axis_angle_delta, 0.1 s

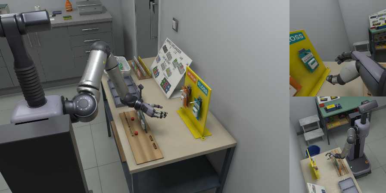R 201 -538 986, 5 -93 -36, -100 -6 0, 47, tips 13 10 104, 20 69 105, 5 70 105, -8 34 56. Base. Camera -706 -210 1744, 80 -20 -57, -26 -97 -1

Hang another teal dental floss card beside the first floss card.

position: 1.6 6.4 -0.2; rotation: -0.95 -0.05 -0.31 1.6; gripper: 4.8; thumb: 0.0 0.0 0.0; index: 0.0 0.0 0.0; middle: 0.0 0.0 0.0; ring: 0.0 0.0 0.0
base: 0.0 0.0 0.0
